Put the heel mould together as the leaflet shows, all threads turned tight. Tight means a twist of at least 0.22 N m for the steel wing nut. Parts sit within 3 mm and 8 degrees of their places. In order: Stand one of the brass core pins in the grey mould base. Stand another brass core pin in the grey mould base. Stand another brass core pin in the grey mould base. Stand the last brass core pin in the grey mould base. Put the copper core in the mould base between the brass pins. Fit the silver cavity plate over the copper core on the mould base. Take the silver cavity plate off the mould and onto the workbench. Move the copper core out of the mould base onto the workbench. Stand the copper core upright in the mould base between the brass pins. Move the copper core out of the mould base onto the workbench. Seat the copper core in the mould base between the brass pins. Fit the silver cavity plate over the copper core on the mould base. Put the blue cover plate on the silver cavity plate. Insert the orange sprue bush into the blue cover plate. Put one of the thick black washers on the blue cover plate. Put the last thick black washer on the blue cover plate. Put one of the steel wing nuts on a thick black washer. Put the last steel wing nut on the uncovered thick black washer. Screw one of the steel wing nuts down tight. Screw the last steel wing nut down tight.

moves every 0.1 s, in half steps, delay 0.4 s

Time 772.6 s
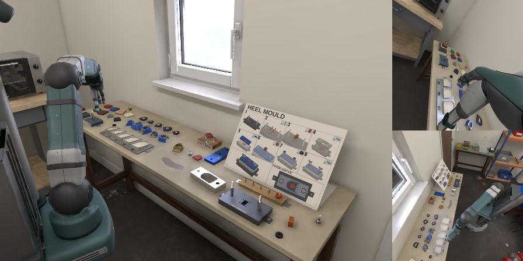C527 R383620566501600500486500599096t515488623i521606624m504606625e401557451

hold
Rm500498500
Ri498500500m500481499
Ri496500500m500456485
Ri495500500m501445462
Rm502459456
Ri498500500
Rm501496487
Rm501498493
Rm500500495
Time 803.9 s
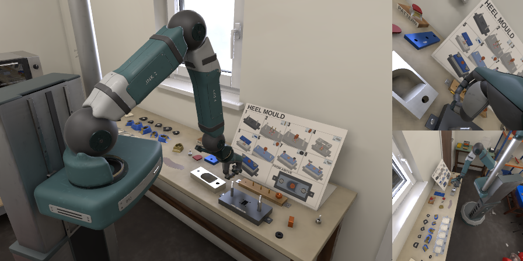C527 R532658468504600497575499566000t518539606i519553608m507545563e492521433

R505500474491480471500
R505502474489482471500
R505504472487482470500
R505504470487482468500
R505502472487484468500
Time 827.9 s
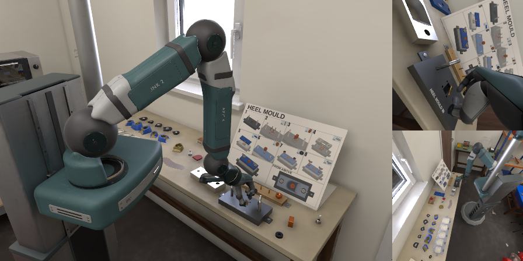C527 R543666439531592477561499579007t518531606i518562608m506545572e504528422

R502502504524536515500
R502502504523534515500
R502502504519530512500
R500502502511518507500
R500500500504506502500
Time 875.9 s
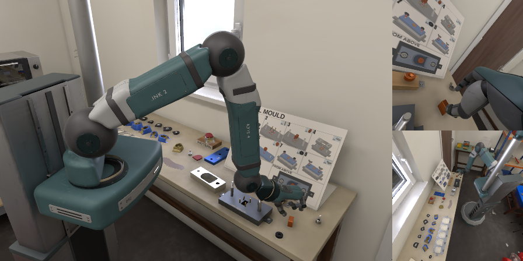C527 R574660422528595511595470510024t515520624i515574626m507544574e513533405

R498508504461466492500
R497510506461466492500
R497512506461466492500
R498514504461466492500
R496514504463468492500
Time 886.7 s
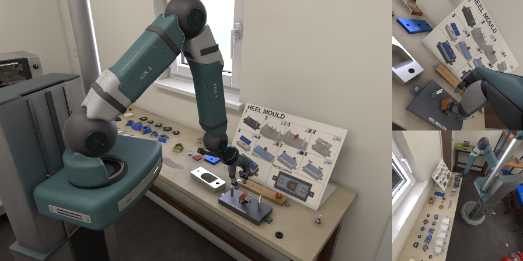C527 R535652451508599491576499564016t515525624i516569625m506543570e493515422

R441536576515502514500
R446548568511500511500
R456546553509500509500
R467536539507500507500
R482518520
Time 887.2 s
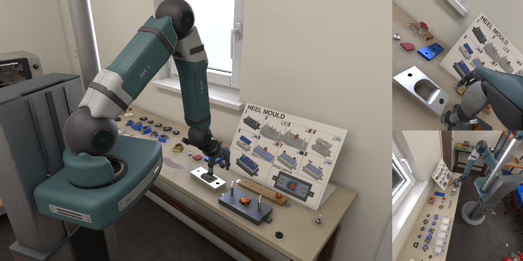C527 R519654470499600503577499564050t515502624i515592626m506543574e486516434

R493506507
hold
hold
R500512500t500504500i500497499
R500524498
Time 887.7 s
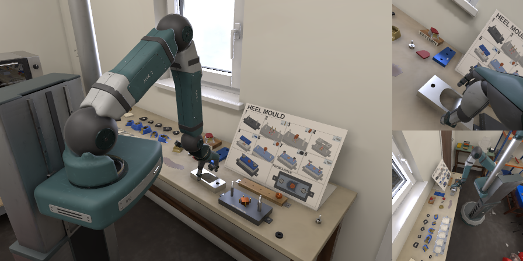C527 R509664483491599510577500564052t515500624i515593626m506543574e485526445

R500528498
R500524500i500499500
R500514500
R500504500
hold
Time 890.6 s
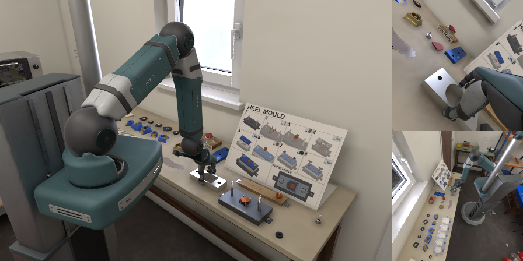C527 R509671483501600499562500579035t518512625i514581625m506544564e485531448

R494500501492472479500
R494500501494472479500
R494502501494474479500
R494500499496478483500
R498500500498496498500
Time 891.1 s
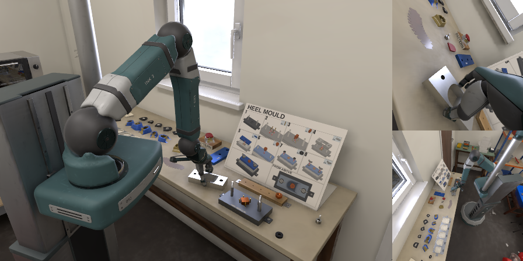C527 R509670483521597492536500593036t516512624i515581625m506545563e484531450

R502498502503514512500
R504498500504522519500
R504498500504522519500
R504498498503516510500
R504500498502506504500
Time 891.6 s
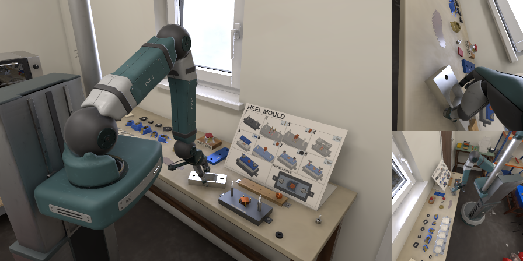C527 R509671483536593493519500598036t515511624i515581625m506545563e483532451

R502500498
hold
hold
Rt502516498
hold
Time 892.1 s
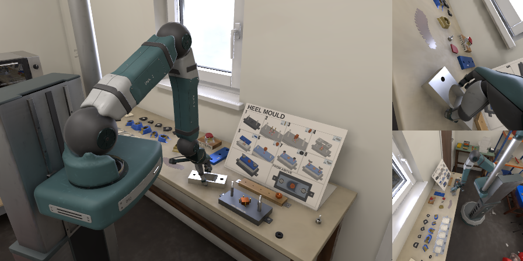C527 R509670484523597492533500594036t512512624i516581625m506545563e483531450

R502500498
hold
Rt502517498i501484498
hold
hold
R502480496
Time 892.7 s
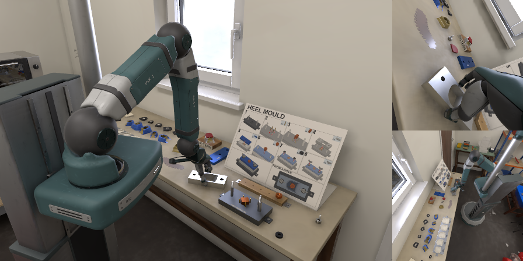C527 R509671484523597492533500594036t513511624i516580625m506545563e484531450

R505458492500502500500
R516436482500506500500
R526422469500510500500
R533414459500512500500
R538416452500514500500
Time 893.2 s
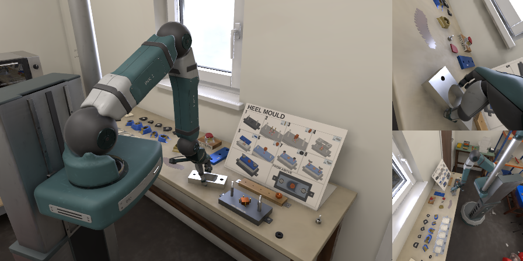C527 R509669483523597492533500594037t514511624i515580625m506545563e483530449

R547430441500518500500
R556448430500522500500
R563472423498524500500
R566494417498526500500
R566508417500526500500
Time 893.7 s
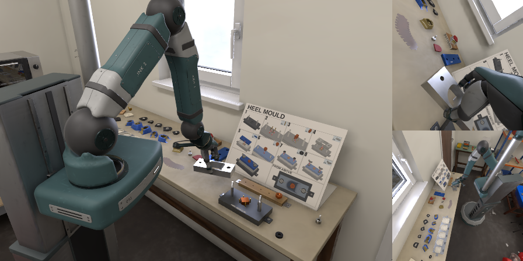C527 R515652476523597490540500591037t514511624i516580625m506545563e479512435

R563512421500524500500t502517498
R552512433498520500500
R538510450500514500500
R521506472500508498500
R507500489
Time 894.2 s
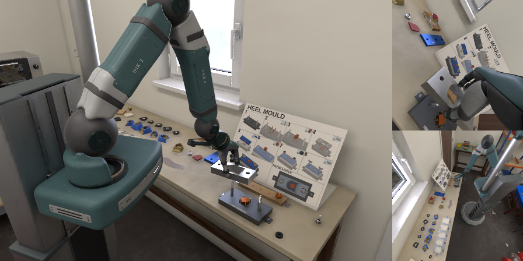C527 R532644455519597485561500579037t514511624i516580625m506545563e484508422

hold
hold
R500506500498496498500
R498514500496494498500
R498516500496494498500
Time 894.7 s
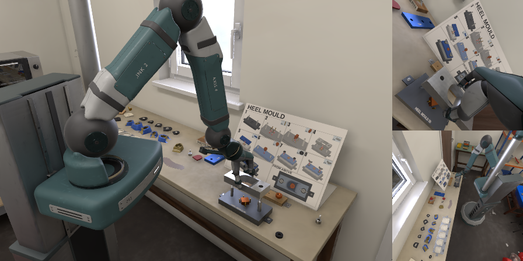C527 R540647444517597483570500571037t516511624i516580625m506545563e490510418

R498516500
R498520500
R500522500
R500520500
R500516500
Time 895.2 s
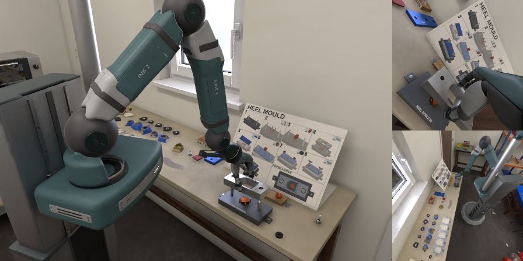C527 R540649444520596481568500574037t516511624i516580625m506545563e492512419

R498518500
R500522500
R500528500
R500532500
R498528500
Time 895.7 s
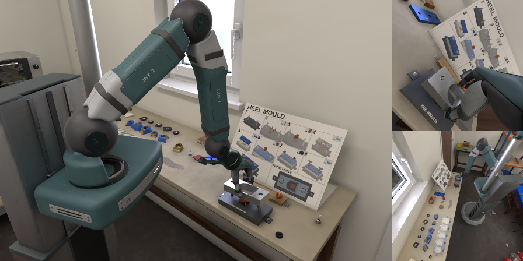C527 R540655444520596481567500574037t516511624i516580625m506545563e496517421

R498518500
R498508500
hold
hold
R500500500t500513499i501488499
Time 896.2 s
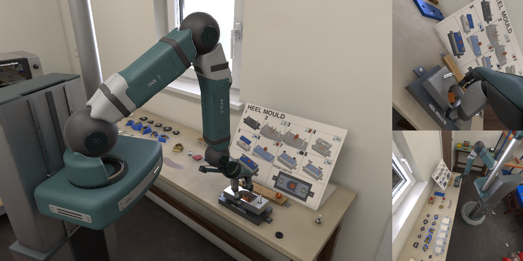C527 R540664444520596481567500574037t516511624i515580625m506545563e501525424

Rt500504500i500496500
Rt500499500i500501500
Rt500497500i500503500
R500500498t500495500i500505500
Rt500491500i500511500m500499505
Rt500494500i500508500m500500506
Rt500497500m500500506
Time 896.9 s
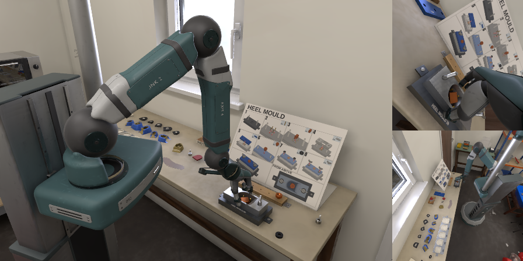C527 R540665444520596482567500574039t515509624i515582625m506545563e502526424

Rm500500506
Rm500499505
Rm500499504
hold
hold
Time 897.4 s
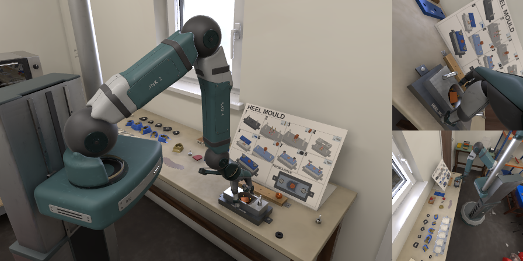C527 R540665444520596481567500574051t515502624i515592625m506545569e502526424

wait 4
Rt500504500i500495500
hold
Rt500504500
Rt500504500i500496500
Rt500504500i500495500
Rt500504500
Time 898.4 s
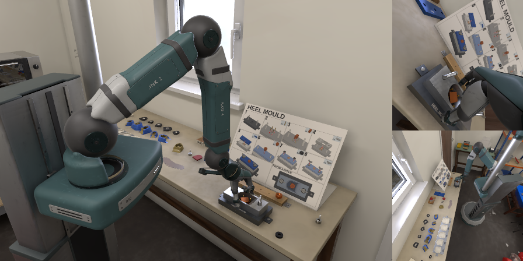C527 R540665444520596481567500574048t515503625i515589625m506544574e502526424

Rt500504500i500495500
Rt500504500i500495500
Rt499500500i500499500
Rt500509499i501490499m500500499
Rt501520498i502480497m500500497
Rt502527496i503474495
Rm500500497
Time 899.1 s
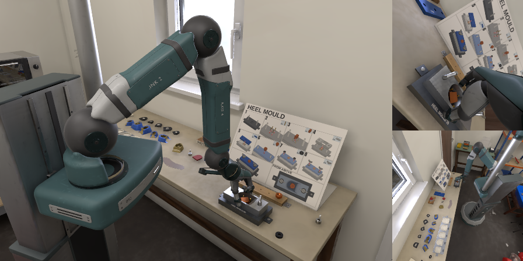C527 R540665444520596481567500574038t515510624i515582626m506544574e502526424

Rt502528495i503472494m500500497
R498500502i502472494m500500497
Rm500500497
hold
R500496500m500500497
R500490500
R500484500m500500497
R498478500
R498476500
R500476500m500501498
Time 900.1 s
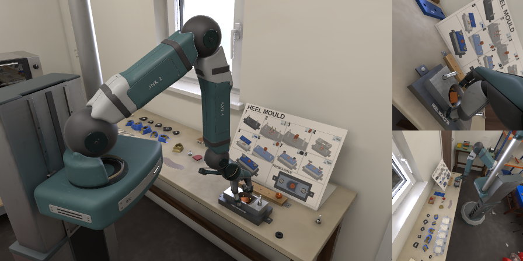C527 R540665444520596481567500574035t515512624i515580625m506544567e502526424

R500474500
R498474500
R500472500
R500468500
R498464500
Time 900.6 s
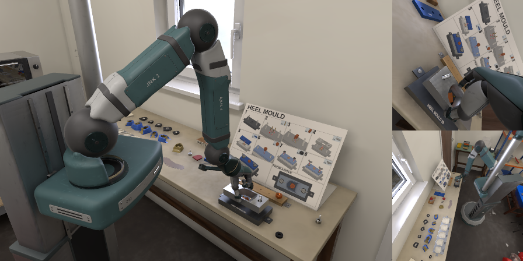C527 R540661444520596481567500574035t515512625i515580625m506544564e499522423

R500462500
R498460500
R498464498
R498470500
R500484500
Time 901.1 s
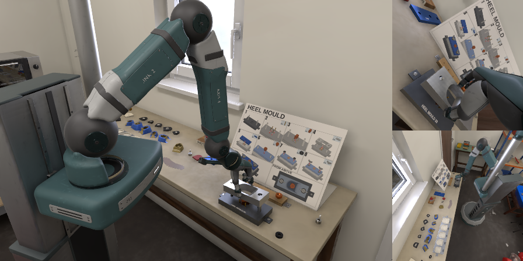C527 R540654444520596482567500574036t516511625i515580625m506545562e495516421

hold
hold
hold
R482492520500494500500
R463490544500486500500t500528494
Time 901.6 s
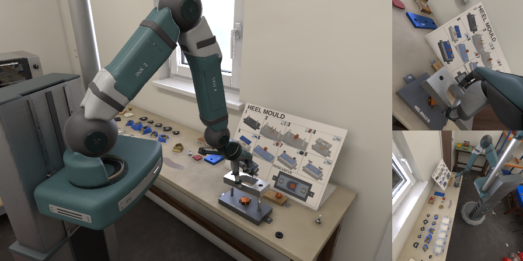C527 R540646444520596482567500574036t516511625i515580625m506545562e490510418

R446492566500480500500
R435494581500474500500
R428496588500472500500
R428498588502472500500
R428508588502472500500
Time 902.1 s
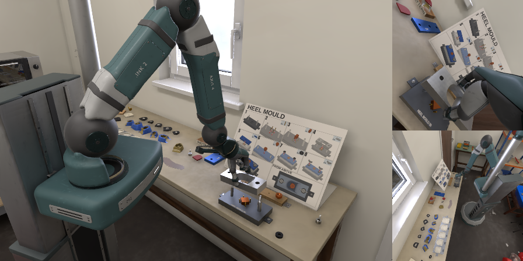C527 R536646449521596483563500577036t516511625i515580625m506545562e488509420

R430522585500474502500
R444552568500480502500
R460576548502486500500
R475578529502492500500
R484564516502496500500
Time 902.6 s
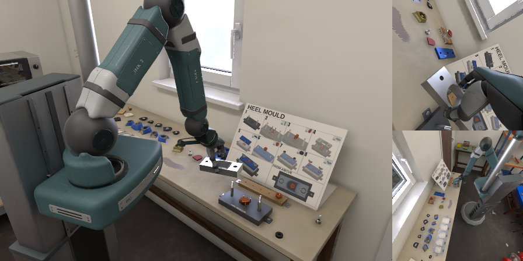C527 R520646469525596488544500590036t515511624i515580625m506545562e479510432

R491542507500498500500
R494526503
R496520502
R498520500t500521497i503479496
R500512500t500507500i501493500
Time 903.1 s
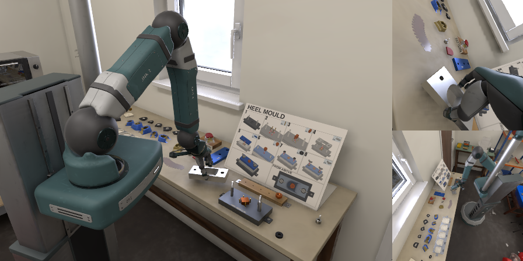C527 R510662483526596491531500595036t515511624i515580625m506545562e482525447

Rt500499500i500501500
R498500500500500500500t500497500i499504500
Rt500496500i499505500
Rt500489500i500513500m500499505
Rt500492500i500509500m500499506
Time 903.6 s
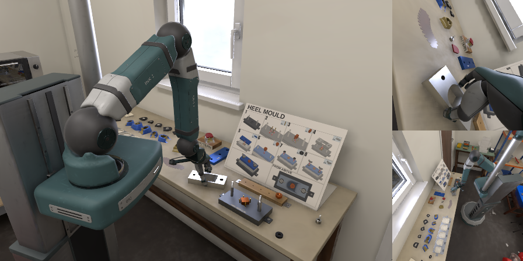C527 R509670483526596492530500595037t515510624i515580625m506545562e483531450

Rt500496500i501505500m500500506
R500496498m500500506
R500484498m500500506
R500472500
R500466500
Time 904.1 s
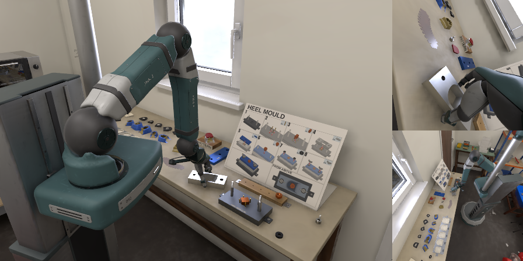C527 R509670483526596492530500595049t515502625i514590626m506544565e483531450

R500468500m500500501
R500480500
hold
hold
hold
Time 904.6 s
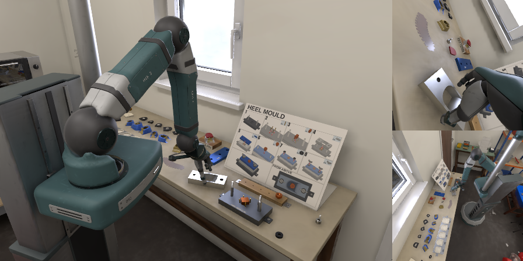C527 R509665483526596492530500595052t515501624i515592626m506544574e482526448

R514498483500506500500t500512500i500489500
R528498465500512500500
R544496447502520502500t500511500i500490500
R554494434502526502500t500501500i500499500
R558496428502528502500t500505500i500494500m500500499
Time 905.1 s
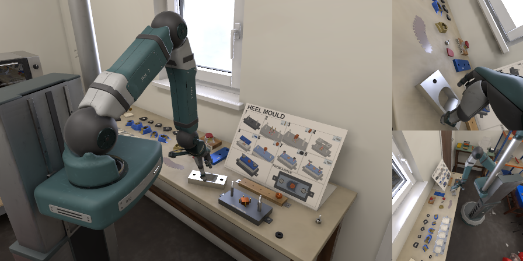C527 R509663483526596492530500595052t515501624i515592626m506544574e481524447

R561496424500528502500t500502500i500497500m500500501
R561494424500528502500t500503500m500500501
R561494424502528502500t500502500i500496500m500500501
R561496424502528502500t500501500i500499500
R556496428500526502500
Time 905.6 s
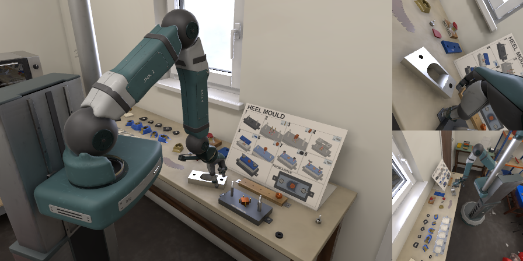C527 R522662467521597488550500587033t515513625i515579626m506544574e489523439

R547496443500520502500i500502500
R533496459500514500500
R517498476
hold
hold
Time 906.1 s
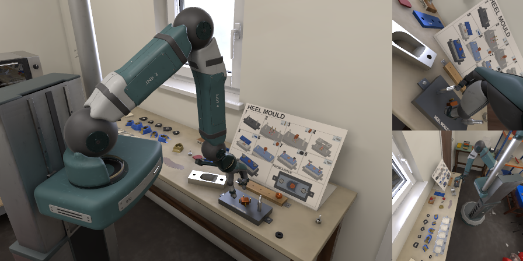C527 R537660448515598485570500571029t515516625i515577626m506544575e497521426

hold
R500512500498496498500
R500526502496494498500
R500528502498496498500
R500522500
R498514500
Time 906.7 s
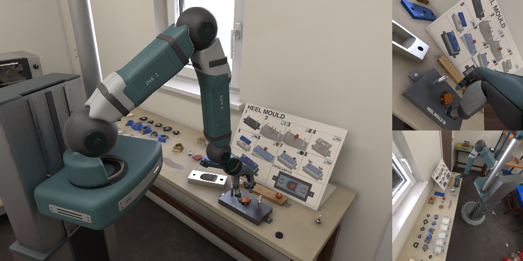C527 R540660444514598484573500568030t515516625i515578626m506544575e499521422

hold
hold
Rt500505500i500494500
hold
Rt500505500i500494500
